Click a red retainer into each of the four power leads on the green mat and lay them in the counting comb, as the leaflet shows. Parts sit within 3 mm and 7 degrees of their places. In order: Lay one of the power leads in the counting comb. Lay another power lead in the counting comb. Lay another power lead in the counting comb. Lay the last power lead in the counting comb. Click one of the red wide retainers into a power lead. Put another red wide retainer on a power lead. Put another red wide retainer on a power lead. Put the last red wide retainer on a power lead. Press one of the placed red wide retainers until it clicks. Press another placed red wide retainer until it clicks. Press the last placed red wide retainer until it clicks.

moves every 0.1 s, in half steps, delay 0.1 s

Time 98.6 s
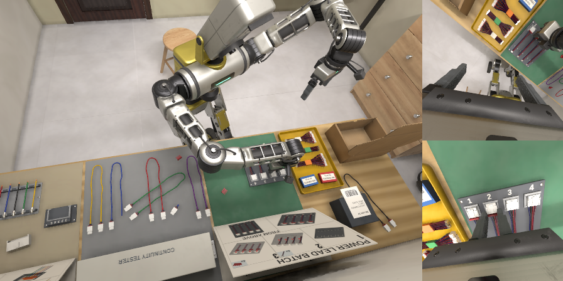C561 R587719337500600501403500478021e516661325 L611652392500600500421500439110e617613462

R497504506
R498504509500500500500e500496500
Re500494500
R497504506
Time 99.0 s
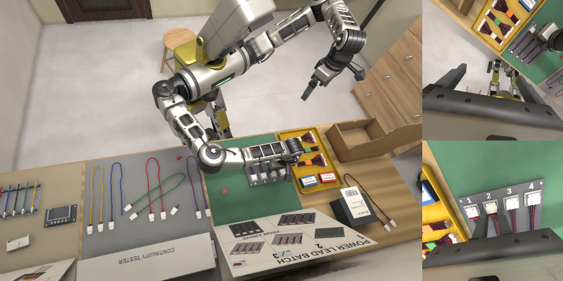C561 R587719338501600499402500478021e516660324 L611652391500600500421500439110e618612461

hold
hold
hold
R499502501
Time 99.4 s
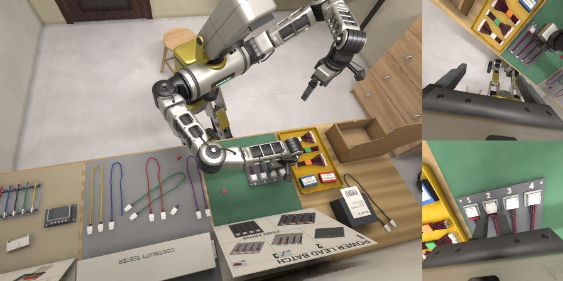C561 R587720338501600499402501478021e516660324 L611652391500600500421500439110e618612462

R500502500501500501513
R500502500501500501500
hold
hold
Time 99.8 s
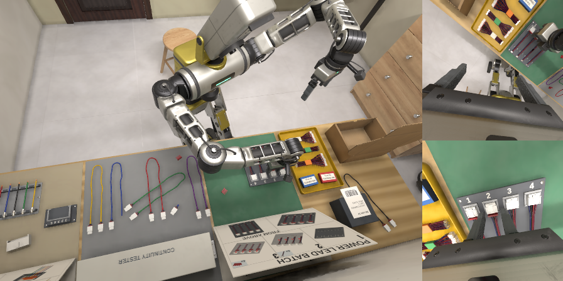C561 R587720338500600500402500478034e516660325 L611652392500600500421500439110e618612462

R500496500
R500484500
R496470496500498500500
R473464489500490500500
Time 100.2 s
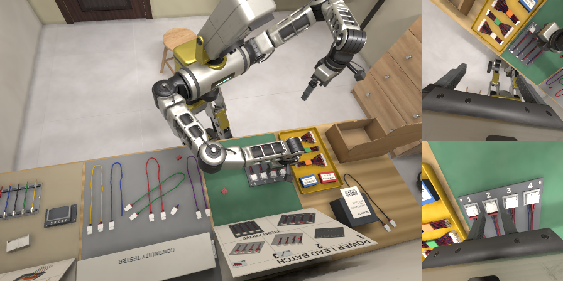C561 R587718338500600500402500478034e516660324 L611652392500600500421500439110e618612462

R445466477500480500512
R418476466500470500500
R400488458500464500500e402490457
R392498456501462501500
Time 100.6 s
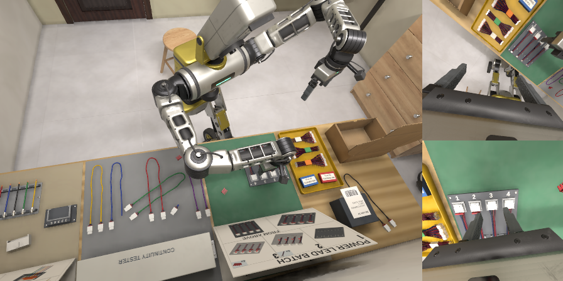C561 R574711332501600500408500462046e506657319 L611652392500600500421500439110e618612462

R389500456501462501500
R390502454501460501500
R392504456500460503500
R400510458499464501500e402504498
